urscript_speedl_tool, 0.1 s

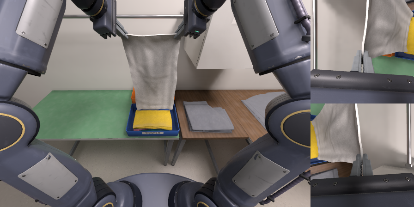R 88 97 476, -33 67 67, 0 -71 71, 3. L -120 98 475, 32 67 67, 0 71 -71, 3. Base. Head 0 45. Camera 623, 0 71 71, 100 0 0

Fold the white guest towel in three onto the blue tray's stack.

speedl(in_tool([0.000, 0.000, 0.000, 0.00, 0.00, 0.00]), a=5) # right
rq_move(255) # right
speedl(in_tool([0.000, 0.000, 0.000, 0.00, 0.00, 0.00]), a=5) # left
rq_move(244) # left
set_base([0.000, 0.000, 0.00])
set_head([0.00, 0.00])
